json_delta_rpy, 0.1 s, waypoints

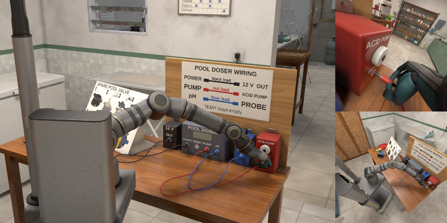R 351 -584 41, 38 -14 -92, -41 -91 -3, 2, tips 15 28 90, 15 48 91, 6 37 53. Base. Camera -1040 -353 725, 95 10 -31, 11 -99 0

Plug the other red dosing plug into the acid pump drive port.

{"arm": {"position": {"x": 8.6, "y": -5.1, "z": 0.0}, "rotation": {"roll": 0.0, "pitch": -0.1, "yaw": 0.2}, "grip": 0.00, "thumb": {"thumb_x": 2.7, "thumb_y": 18.4, "thumb_z": -11.4}, "index": {"index_x": 4.1, "index_y": -17.8, "index_z": -12.7}, "middle": {"middle_x": 0.0, "middle_y": 0.0, "middle_z": -0.1}}}
